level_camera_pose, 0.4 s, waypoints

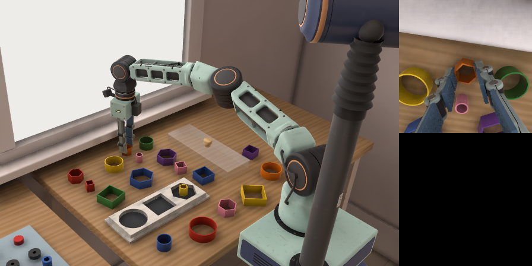R -187 931 1418, 1 100 1, 36 -1 93, 32. Base. Camera 970, 3 52 85, 100 -7 0
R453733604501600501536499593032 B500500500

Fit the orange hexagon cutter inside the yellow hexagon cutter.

R453728604500600501536499593027
